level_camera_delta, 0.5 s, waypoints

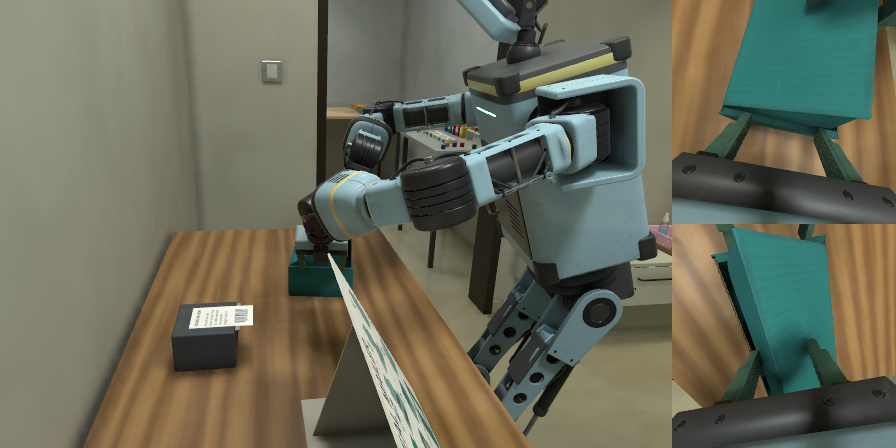R 12 423 1192, -31 95 0, -95 -30 2, 58. L -22 469 1063, 1 84 54, 100 0 -1, 80. Base. Camera 1333, 1 33 95, 100 -2 0

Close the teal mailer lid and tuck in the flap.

R509527500499500515503 L500506500499500501501
